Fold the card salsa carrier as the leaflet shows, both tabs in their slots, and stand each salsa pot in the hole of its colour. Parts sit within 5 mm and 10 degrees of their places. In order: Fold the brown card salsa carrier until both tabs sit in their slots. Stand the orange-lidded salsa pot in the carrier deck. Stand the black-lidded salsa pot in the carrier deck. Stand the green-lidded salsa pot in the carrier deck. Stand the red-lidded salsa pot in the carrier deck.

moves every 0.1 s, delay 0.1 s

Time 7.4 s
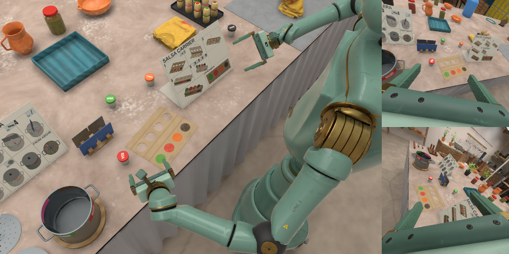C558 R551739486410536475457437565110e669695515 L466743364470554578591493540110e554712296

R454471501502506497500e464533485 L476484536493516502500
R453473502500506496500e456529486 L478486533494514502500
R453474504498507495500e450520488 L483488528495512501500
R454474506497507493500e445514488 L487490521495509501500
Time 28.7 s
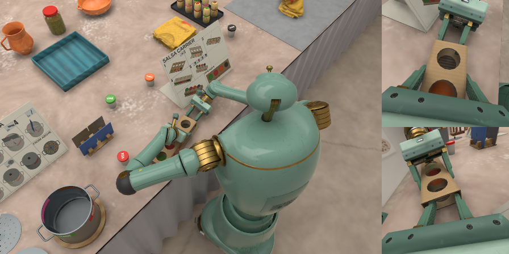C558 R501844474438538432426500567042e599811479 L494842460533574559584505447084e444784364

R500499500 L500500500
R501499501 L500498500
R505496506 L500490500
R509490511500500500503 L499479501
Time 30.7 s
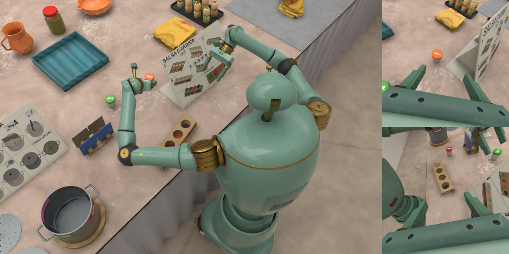C558 R526785501448564443426500567085e616774503 L448796505516565574598500479087e443783395

L491494507501497500500
hold
hold
hold
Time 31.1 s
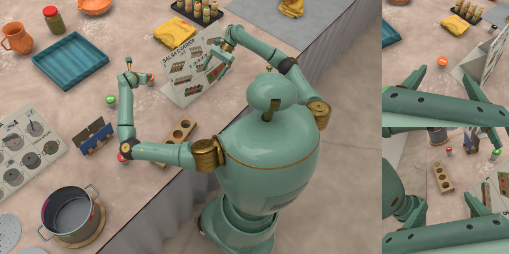C558 R526785501448564443426500567085e616773503 L443793509514564575598500482084e443782400

hold
R500499499
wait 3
R500502500 L500502500
R500509500e502504504 L500509500e497504499
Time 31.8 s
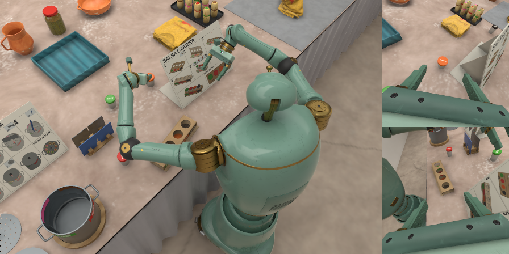C558 R526784501448564443426500567085e616773503 L443793509513564575599500483084e443782400

R500518501499500500500e505509508 L500517501e495511499
R500524502e506515510 L500524501499500500500e494518500
R500527501e505519510 L500528501e495522499
R500525499500500500500e504520509 L500525500e495522499
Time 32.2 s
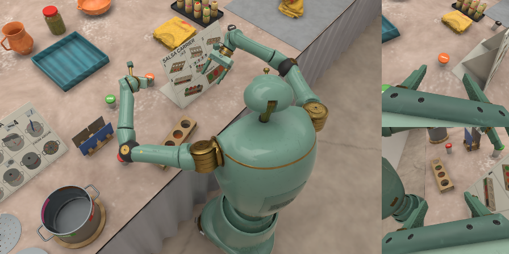C558 R526793502448564443426501567085e618777506 L443802510513565575599500483084e442787399

R500520499e503519509 L500520499e495520499
R501518500e504518509 L500518499e495519499
R501519499e504518509 L501519500e495520500
R501519499e504517509 L501518500e495520500
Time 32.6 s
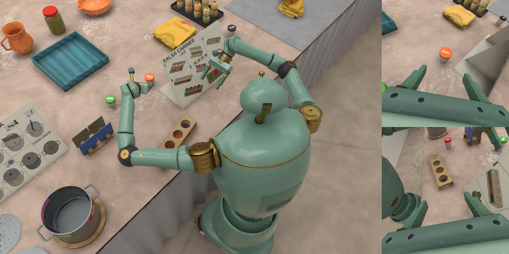C558 R526803502449564443426501567085e620786510 L443812510513565575599500483084e439796399

R501517499e504516509 L500516499e495519499
R501512498e503513510 L501512498501500500500e495517499
R501505498501500500500e503506507 L501504498e496511499
R501500498e502500503
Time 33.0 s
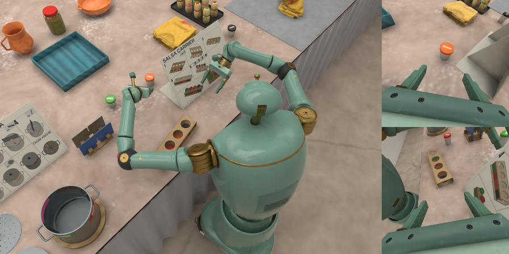C558 R526810502449564443426501567085e622792514 L443819509513565575599500483084e437804399

R501498498e500498500 L501497499
hold
hold
L501495506500502500500
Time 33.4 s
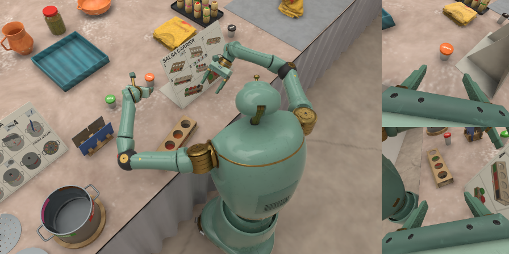C558 R526809501449564443426500567085e622792515 L443817509513564575599500483084e437805399

L502486514500504500500
L502483527500506500500
L502485537500508500500
L503498540500509500500
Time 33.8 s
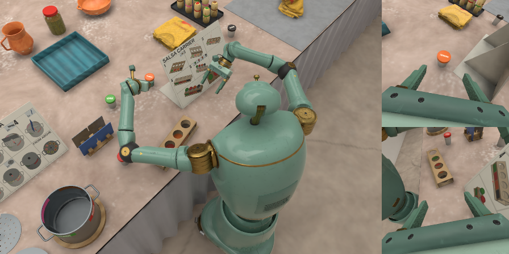C558 R526809501449564443426500567085e622792515 L444812518519564574597500476084e438804407

L503511537500509500500
L502517528501506500500
L501515518501504501500
L501509508
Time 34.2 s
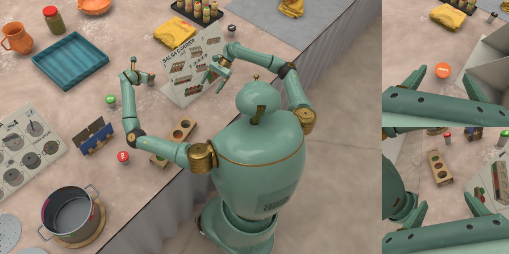C558 R526810501449564443426500567085e622792515 L445816532527564572594499465084e443803424

hold
L500500499
hold
L500501500
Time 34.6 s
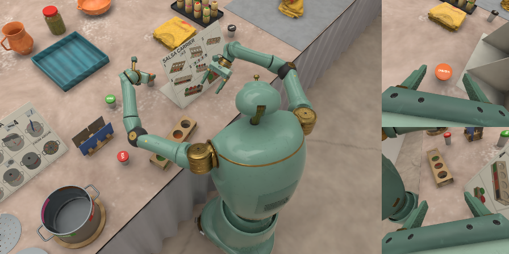C558 R526810501449564443426500567085e622792515 L445818533528564571593500464084e445804426

L502506503
L504513507
L505519511
L505523512
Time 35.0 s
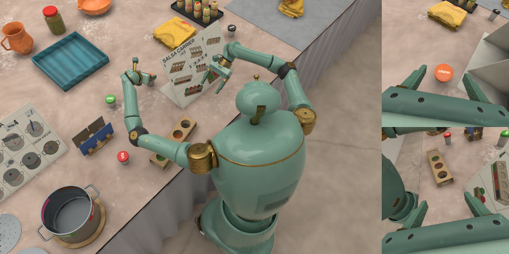C558 R526810501449564443426500567085e622792515 L446822536528564571593500464084e446805427

L505522512
L504519510
L504516508
L503513507
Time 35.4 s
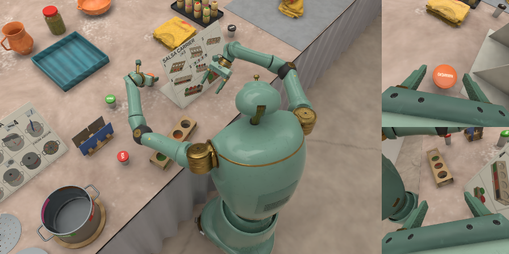C558 R526810501449564443426500567085e622792515 L448831541528564571593500464084e449808432

L502507503
hold
L500499499
L500499500500500500462
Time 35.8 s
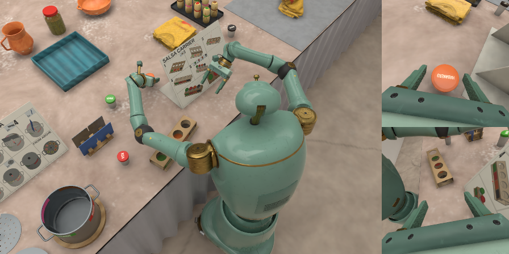C558 R526810501449564443426500567085e622792515 L449834542528564571593500464084e451810433

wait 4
L500499499500500500492
hold
hold
hold
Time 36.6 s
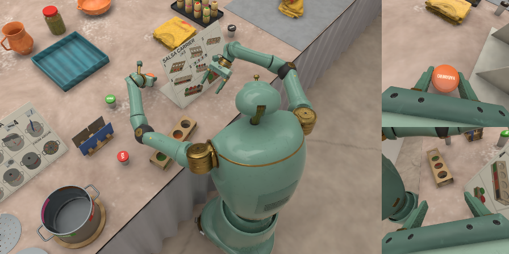C558 R526810501449564443426500567085e622792515 L449834542528564571593500464053e451810433

hold
L501498499
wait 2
L500498500
hold
L501497499
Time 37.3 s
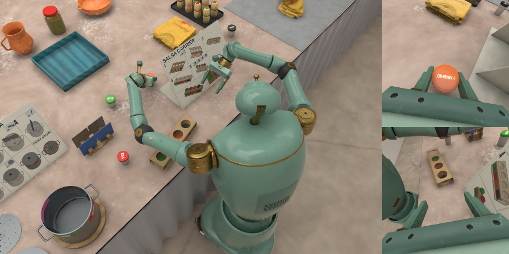C558 R526810501449564443426500567085e622792515 L449834542528564571593500464053e451810433

L501489499
L500478499
L500464499
L500453500
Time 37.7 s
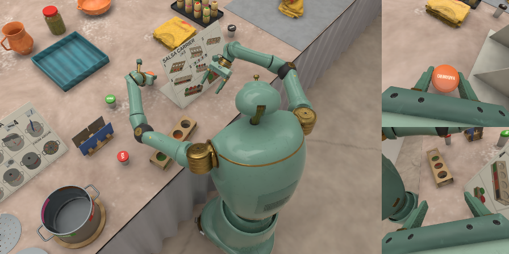C558 R526810501449564443426500567085e622792515 L449830542528564571593500464053e450807434

L500449500
L500452499
L501461499
L501473500
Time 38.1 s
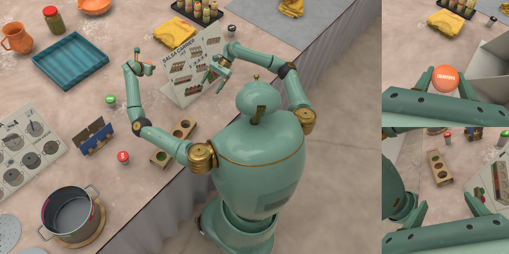C558 R526810501449564443426500567085e622792515 L449809542528565571593500464053e449797436

L500486500
hold
hold
hold
B501497508
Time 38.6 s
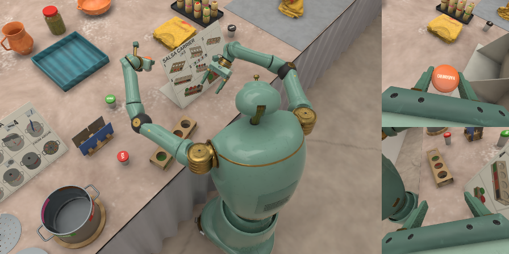C558 R526810501449564443426500567085e622792515 L448802542528565571593500464053e449792437

B502491522
B504485537
L501498499 B506480550
B507476561
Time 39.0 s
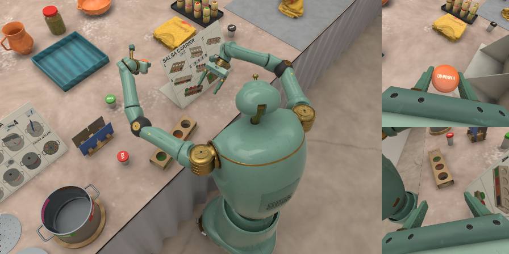C558 R522810500452564440422500563085e617792519 L442802536523565573595500470053e449792431

B507474568
B508473571
B508472570
B507474564
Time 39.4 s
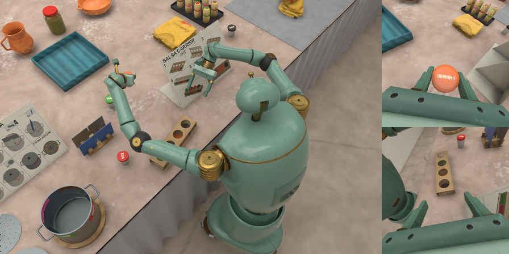C558 R508810493465564432411500546085e598792531 L423802513508564576599500489053e451792411

B506478556
B505483544
B503488530
B501494515
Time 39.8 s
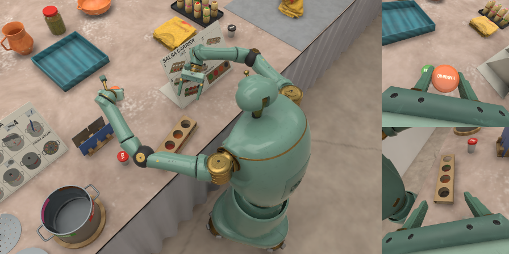C558 R499810486477564427405500530085e580792538 L411802491495564576600500506053e456792395

hold
hold
hold
hold
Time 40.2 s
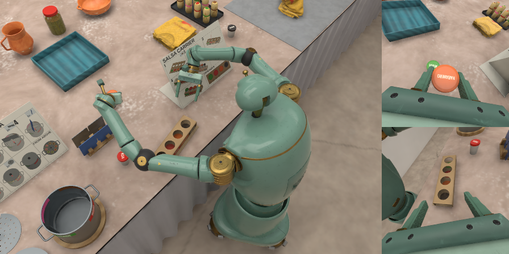C558 R497810484479564426404500528085e578792539 L410802487493565576600500508053e457792393

hold
hold
L510500496500502500500
L521502491500504500500
L532504486500506500500
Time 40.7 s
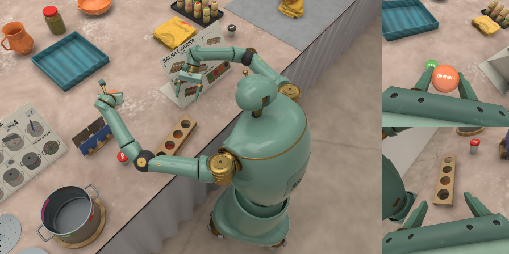C558 R497810485479564426404500528085e578792539 L412803486495565576600500507053e456793392

L541506483500508500500
L548507481500509500500
L551507479500510499500
L551508479500511499500
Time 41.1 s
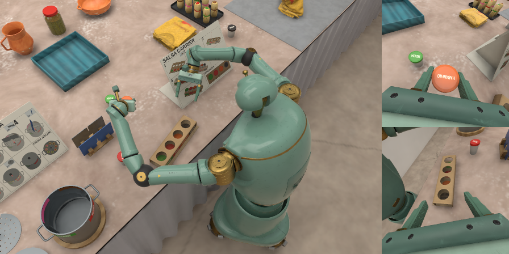C558 R497810484479564426404500528085e578792538 L430806479502564577600501496053e456799378

L551508479500511499500
L551507479500510499500
L551507479500510499500
L551508479499510500500
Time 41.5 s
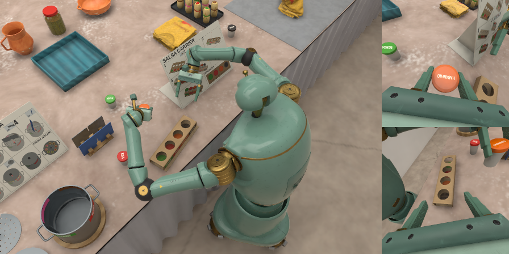C558 R497810484479564426404500528085e578792538 L452809470514564575598501481053e458803365

L551508479499510500500
L552508478500510499500
L550508479500510499500
L548509480500510500500
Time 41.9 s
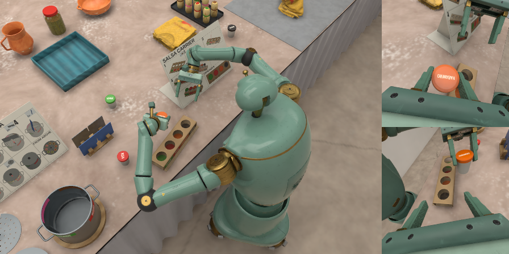C558 R497810484479564426404500528085e578792538 L473813460524564573595501468053e462804354

L543511482500509500500
L529513487500506499500
L515514493499503499500
L506509497
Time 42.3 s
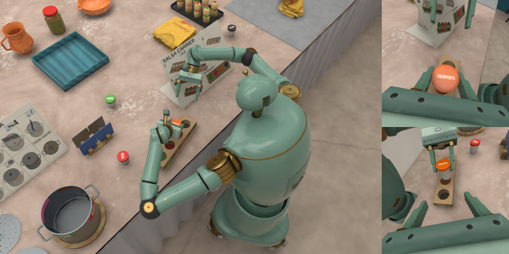C558 R497810484479564426404500528085e578792538 L488819454532564570591500458053e465804347

L503503499500501500500
hold
hold
L500506500
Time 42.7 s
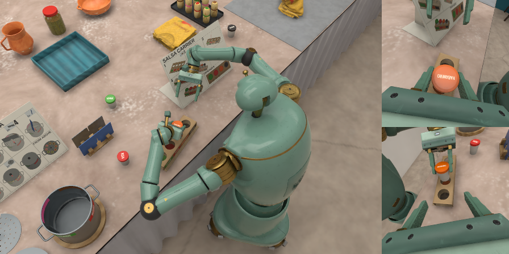C558 R497810484479564426404500528085e578792538 L489820453533564569590500457053e465805346

L501512500
L501516499
L501517499
L501518499
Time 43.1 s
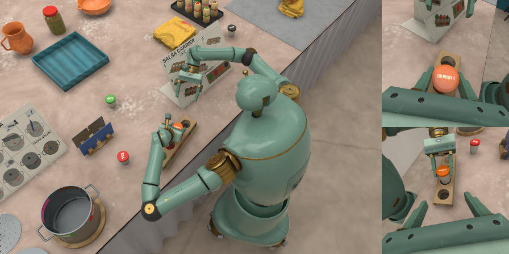C558 R497810484479564426404500528085e578792538 L489826454533564569590500457053e466806345

L500517500
L500513500
L501509499500500500510
L501505499500500500507
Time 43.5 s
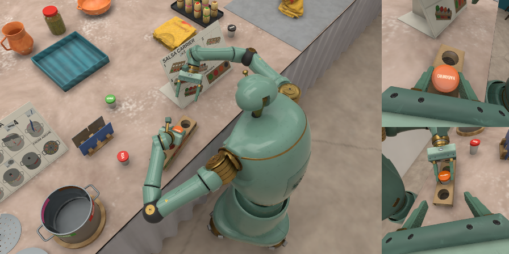C558 R497810484479564426404500528085e578792538 L489833454533564569590500457053e467808344

hold
hold
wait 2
R507492502501502502500 L500490498
R514483504502505504500 L497481497500499500500
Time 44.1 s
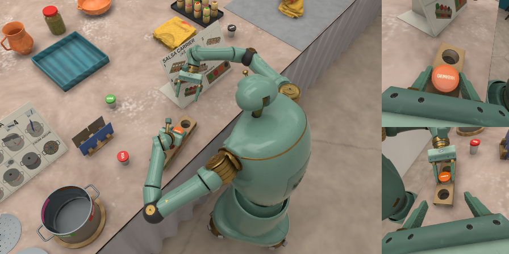C558 R497810484479564426404500528085e578792538 L489834454533564569590500457060e468809344

R523473508502508507500 L491476499500497501500
R528467510503511509500 L482477504500494501504
R532463514503512510500 L470485513501489500500
R533463517503513510500 L460492521502484500507
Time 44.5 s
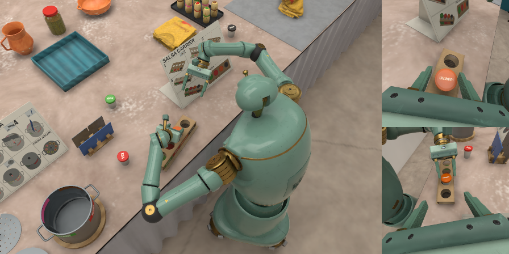C558 R506799488464564432408490539085e591788544 L485825454529565570592501461060e466806344

R533466523502514510500 L455496525501483500500
R532470529501515509500 L454496525501482500503
R531475537499517507500 L454497524501482501500
R529480542498517506500 L453497524502482501503
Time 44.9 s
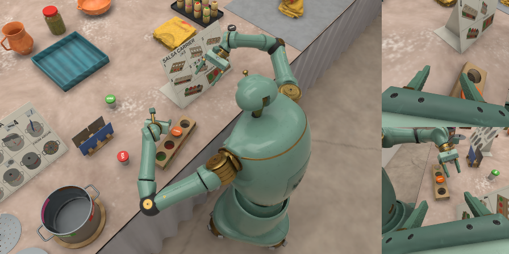C558 R520785497441559445422475557085e614783548 L467822464512563576599500484070e464808352

R526485546497517505500 L453496524502481501500
R524490549496517504500 L454497524501481501503
R523492550495517504500 L454496523501482501500
R523492551495517504500 L454496523501482501500
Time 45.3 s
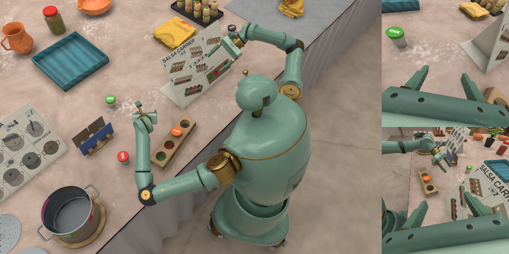C558 R532778517424552461441472576085e637784544 L447821475491562578599500511076e461811364

R523492551496517504500 L453497523501481501500
R523492551496518504500 L453497522501481501505
R524493550496518504500 L454496522502482501500
R525493551495518503500 L455496522502482501503
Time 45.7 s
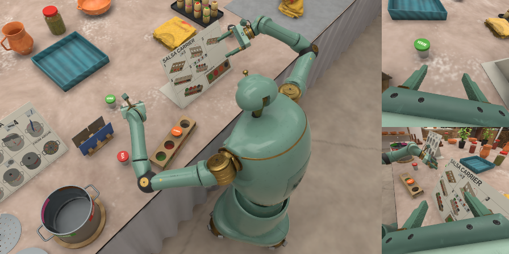C558 R542775539413544478465475590085e653784538 L427820485471561574593500537081e459810378

R524492552495517504500 L458497520501483501500
R524493552496517504500 L462497518501484502500
R524495551496518503500 L470497514501487502500e501486526
R524498551496518503500 L479498510500491501500e500484517
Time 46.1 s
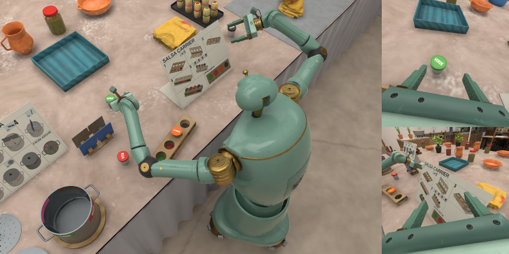C558 R553772562408538499491481598085e661783532 L408818494453559566581500558084e459808394

R522504552496517502500 L488498504500495501500e500490509
R520512552496517501500
R517520550495516500500
R514526547495515499500
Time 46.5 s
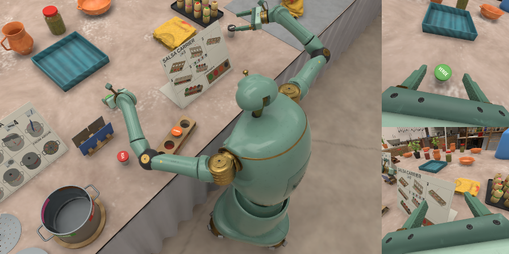C558 R563774584409536520517487598085e664783530 L402818497448559562576500565084e460803398

R511532545496514498500 L500499500
R508537542496513497500
R507540540495512497500
R507540539495511497500
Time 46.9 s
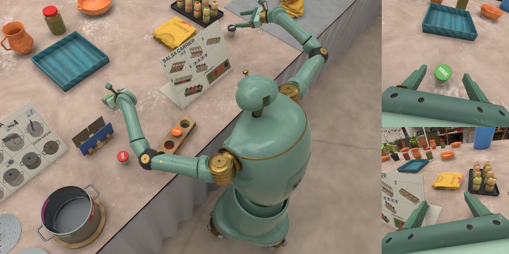C558 R569787604416540535536494593085e661784532 L402818497447559561576500565084e460803398

R507541539496511496500
R506541538496511496500
R506539537496511496500
R505536534496510496500e477507512
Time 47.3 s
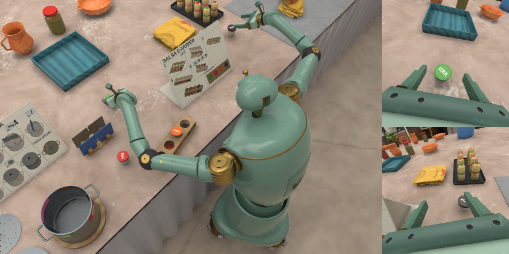C558 R572805621424547545550498586085e654788537 L402818497447559561576500565084e460803398

R504529527497508497500e480506509
R502518518498506498500
R501510508
R500503502
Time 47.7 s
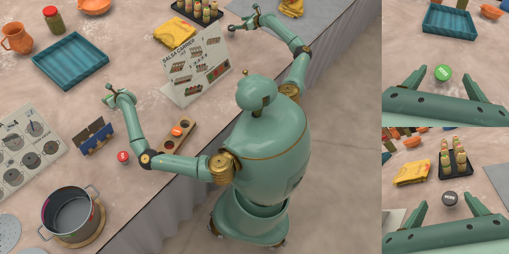C558 R575817633432553551560500580085e646791541 L402818497447559561576500565084e459803398

hold
hold
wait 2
R499499499
L500499499
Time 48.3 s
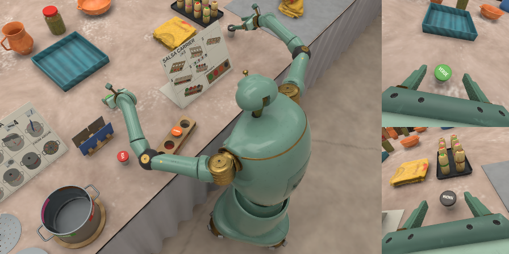C558 R574818634433553551561500579085e645792541 L402818497447559561576500565084e459803398

R499499499
hold
hold
hold
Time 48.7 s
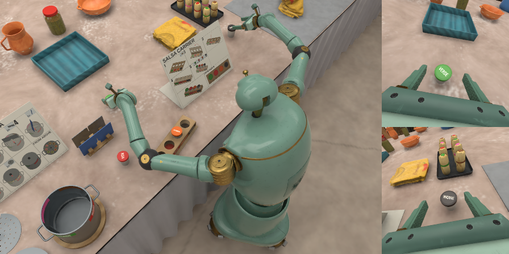C558 R574818634433553551561500580085e645792541 L402818497447559562576500565084e459803398

R496505503
R492512508
R488518511
R486521512
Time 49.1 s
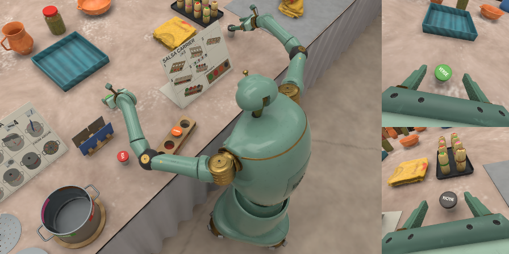C558 R572822636433553551560500580085e642793543 L402818497447559561576500565084e459803398

R487521511
R489519509
R491516507
R493513505
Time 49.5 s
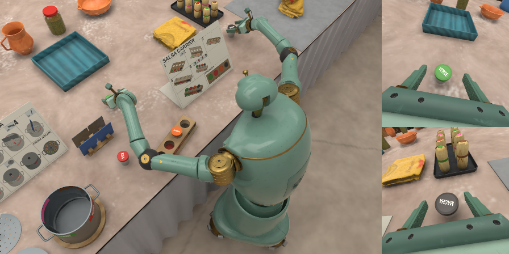C558 R566831641432553551560500580085e631798545 L402818497447559561576500565084e459803398

R496507503
hold
hold
R501499500500501500462
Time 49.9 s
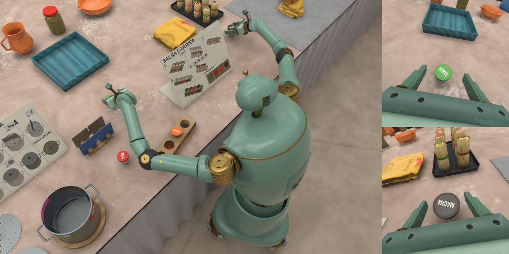C558 R564834642433553551560500580085e626800546 L402818497447559561576500565084e459803398

R501499500
hold
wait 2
R501499499500500500492
hold
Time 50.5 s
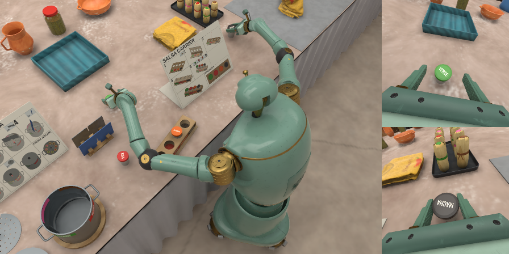C558 R564834642433553552561500579053e626800546 L402818497447559561576500565084e459803398

hold
hold
R500489500
R500477498500499500500
